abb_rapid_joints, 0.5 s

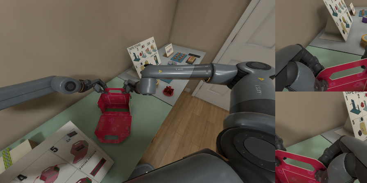R joints 68 73 -69 122 -134 48 -68, 537 -51 146, 18 59 -79, 96 -28 0, 0, tips 17 42 121, 24 56 124, 6 55 123, -14 43 56. L joints 78 72 -88 100 -77 25 -147, 574 59 145, -11 -50 -86, -97 24 -1, 0, tips 17 -39 122, 24 -56 124, 6 -56 124, -14 -42 56. Torso joints 630. Base. Head -16 46. Camera 127 -22 566, 67 -19 -72, -28 -96 0
T_ROB_R: MoveAbsJ [67.8,73.3,-69.4,122.3,-134.4,48.3,-68.1], vmax, fine, tool0;
T_ROB_R: g_MoveTo 0.0;
T_ROB_R: Set_thumb [17.2,41.8,121.4];
T_ROB_R: Set_index [24.3,55.7,123.9];
T_ROB_R: Set_middle [5.6,54.9,123.1];
T_ROB_R: Set_ring [-13.6,42.9,56.2];
T_ROB_L: MoveAbsJ [78.0,72.0,-87.7,99.8,-76.8,24.8,-147.0], vmax, fine, tool0;
T_ROB_L: g_MoveTo 0.3;
T_ROB_L: Set_thumb [17.1,-39.2,122.1];
T_ROB_L: Set_index [24.3,-55.6,123.9];
T_ROB_L: Set_middle [5.6,-56.3,123.8];
T_ROB_L: Set_ring [-13.5,-42.5,56.4];
Set_torso [630.4];
Set_base [0.0,0.0,0.0];
Set_head [-16.1,46.0];

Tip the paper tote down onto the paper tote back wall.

T_ROB_R: MoveAbsJ [67.8,73.4,-69.4,122.4,-134.4,48.2,-68.1], vmax, fine, tool0;
T_ROB_R: Set_thumb [19.2,54.9,116.3];
T_ROB_R: Set_index [23.3,48.0,120.9];
T_ROB_R: Set_middle [5.6,48.3,119.9];
T_ROB_R: Set_ring [-13.4,43.3,56.2];
T_ROB_L: MoveAbsJ [78.5,77.2,-82.3,100.3,-69.6,31.5,-153.2], vmax, fine, tool0;
T_ROB_L: g_MoveTo 15.2;
T_ROB_L: Set_thumb [17.0,-32.5,122.9];
T_ROB_L: Set_index [24.3,-60.2,123.9];
T_ROB_L: Set_middle [5.6,-61.8,123.8];
T_ROB_L: Set_ring [-13.5,-41.5,61.4];
